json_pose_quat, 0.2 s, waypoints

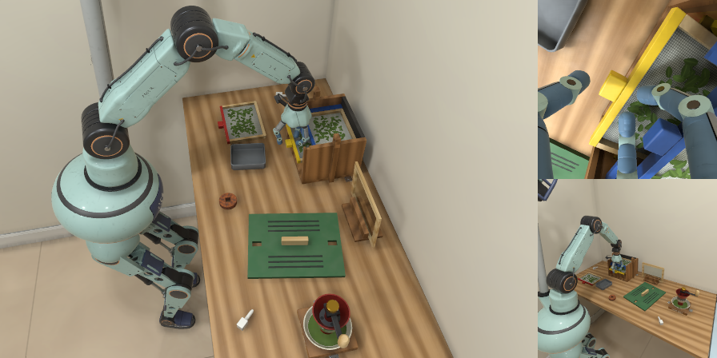R 504 174 108, -2 2 -100, 98 20 -1, 42, tips 0 -49 149, 17 10 147, -16 9 145. Base. Camera 436 -863 1164, -1 63 -77, 100 1 -1
{"arm": {"position": [0.504, 0.174, 0.108], "rotation": [0.013, -0.633, -0.774, -0.003], "gripper": 0.042, "thumb": [0.000, -0.049, 0.149], "index": [0.017, 0.010, 0.147], "middle": [-0.016, 0.009, 0.145]}, "base": [0.000, 0.000, 0.000]}

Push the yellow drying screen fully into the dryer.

{"arm": {"position": [0.489, 0.171, 0.115], "rotation": [-0.007, -0.629, -0.777, -0.020], "gripper": 0.038, "thumb": [0.000, -0.043, 0.147], "index": [0.017, 0.010, 0.146], "middle": [-0.016, 0.009, 0.146]}}
